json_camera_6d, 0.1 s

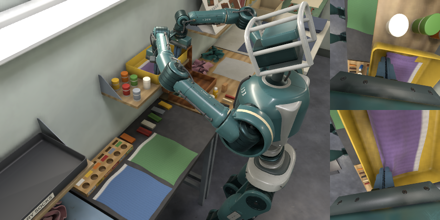R 60 -270 1541, -9 72 69, -84 -42 33, 3. L -36 -167 1421, -9 72 68, -84 -42 33, 2. Base. Camera 1958, 0 -76 -65
{"right": {"position": [0.060, -0.270, 1.541], "rotation": [-0.528, 0.553, -0.644, -0.844, -0.423, 0.328], "gripper": 0.003}, "left": {"position": [-0.036, -0.167, 1.421], "rotation": [-0.529, 0.545, -0.650, -0.843, -0.423, 0.332], "gripper": 0.002}, "base": [0.000, 0.000, 0.000]}

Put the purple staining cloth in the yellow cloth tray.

{"right": {"position": [0.060, -0.270, 1.542], "rotation": [-0.528, 0.554, -0.644, -0.844, -0.423, 0.329], "gripper": 0.018}, "left": {"position": [-0.036, -0.167, 1.421], "rotation": [-0.529, 0.544, -0.651, -0.843, -0.423, 0.332], "gripper": 0.018}, "base": [0.000, 0.000, 0.000]}
